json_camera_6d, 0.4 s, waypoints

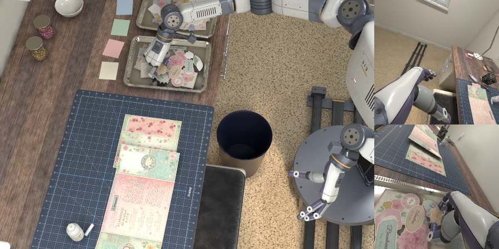R -98 -201 1972, 3 45 89, -60 72 -35, 26, tips 16 19 107, 16 76 107, 6 44 71, -9 41 63, -21 40 57. L 294 188 1428, -77 28 58, -19 -96 21, 96, tips 15 12 123, 21 -106 124, 4 -106 125, -13 -107 122, -28 -104 102. Camera 1676, -3 -45 -89
{"right": {"position": [-0.098, -0.201, 1.972], "rotation": [0.802, 0.523, -0.288, -0.596, 0.725, -0.345], "gripper": 0.026, "thumb": [0.016, 0.019, 0.107], "index": [0.016, 0.076, 0.107], "middle": [0.006, 0.044, 0.071], "ring": [-0.009, 0.041, 0.063], "little": [-0.021, 0.040, 0.057]}, "left": {"position": [0.294, 0.188, 1.428], "rotation": [-0.615, -0.051, -0.787, -0.188, -0.960, 0.209], "gripper": 0.096, "thumb": [0.015, 0.012, 0.123], "index": [0.021, -0.106, 0.124], "middle": [0.004, -0.106, 0.125], "ring": [-0.013, -0.107, 0.122], "little": [-0.028, -0.104, 0.102]}}

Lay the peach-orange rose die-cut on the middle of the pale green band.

{"right": {"position": [-0.099, -0.206, 1.962], "rotation": [0.803, 0.523, -0.288, -0.596, 0.725, -0.346], "gripper": 0.025, "thumb": [0.017, 0.020, 0.106], "index": [0.016, 0.075, 0.107], "middle": [0.006, 0.044, 0.071], "ring": [-0.010, 0.040, 0.064], "little": [-0.021, 0.040, 0.058]}, "left": {"position": [0.294, 0.188, 1.428], "rotation": [-0.615, -0.050, -0.787, -0.189, -0.960, 0.209], "gripper": 0.096, "thumb": [0.015, 0.012, 0.123], "index": [0.021, -0.106, 0.124], "middle": [0.004, -0.106, 0.125], "ring": [-0.013, -0.107, 0.122], "little": [-0.028, -0.104, 0.102]}}
